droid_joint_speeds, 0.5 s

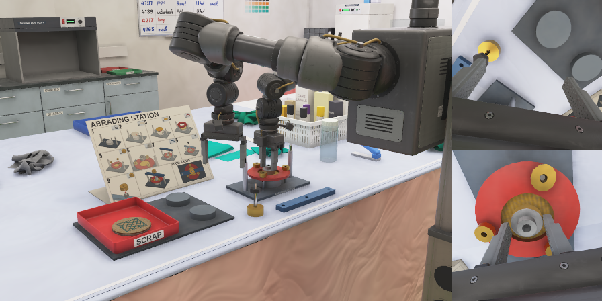R joints 88 -3 -115 61 -67 10 70, 589 -43 82, 0 0 -100, -100 7 0, 46. L joints 104 29 -119 104 -66 7 99, 519 233 172, 0 0 -100, 90 44 0, 110. Torso joints 791. Base. Camera -500 1137 596, 72 -64 -28, -67 -74 -2

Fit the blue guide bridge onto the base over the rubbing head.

[0.12, 0.20, 0.19, 0.88, -0.12, -0.26, 0.59, 0.47, 0.01, 0.00, 0.00, 0.00, 0.00, 0.01, 0.00, 0.00, -0.003, 0.000, 0.000, 0.000]
